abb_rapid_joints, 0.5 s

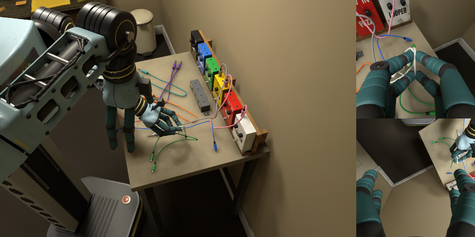R joints 123 21 -92 92 121 -98 -18, 411 -31 445, 0 0 -100, 0 100 0, 112, tips 19 -66 131, 19 66 131, -19 66 131, -19 -66 131. L joints -16 29 -26 135 -16 -67 134, 437 179 139, 78 2 -63, 3 -100 0, 0, tips 18 5 132, 19 -8 132, -19 -5 132, -19 5 132. Torso joints 757. Base. Camera 604 -349 888, -17 60 -78, 97 23 -4
T_ROB_R: MoveAbsJ [122.8,21.2,-92.5,91.8,121.0,-98.3,-17.8], vmax, fine, tool0;
T_ROB_R: g_MoveTo 111.7;
T_ROB_R: Set_thumb [18.6,-65.9,131.2];
T_ROB_R: Set_index [18.6,65.7,131.2];
T_ROB_R: Set_middle [-18.6,65.7,131.2];
T_ROB_R: Set_ring [-18.6,-65.7,131.2];
T_ROB_L: MoveAbsJ [-15.6,29.4,-26.4,134.7,-15.9,-67.2,134.2], vmax, fine, tool0;
T_ROB_L: g_MoveTo 0.0;
T_ROB_L: Set_thumb [18.2,4.7,131.9];
T_ROB_L: Set_index [18.6,-7.8,132.0];
T_ROB_L: Set_middle [-18.6,-5.3,131.6];
T_ROB_L: Set_ring [-18.6,4.9,131.7];
Set_torso [756.8];
Set_base [0.0,0.0,0.0];

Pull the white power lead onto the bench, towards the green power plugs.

T_ROB_L: MoveAbsJ [-6.4,45.3,-22.5,132.0,21.6,-61.3,114.7], vmax, fine, tool0;
T_ROB_L: g_MoveTo 0.2;
T_ROB_L: Set_thumb [18.5,-18.7,117.8];
T_ROB_L: Set_index [18.6,25.8,109.8];
T_ROB_L: Set_middle [-18.6,25.7,110.3];
T_ROB_L: Set_ring [-18.6,-26.0,110.3];
Set_base [0.0,-0.1,0.0];
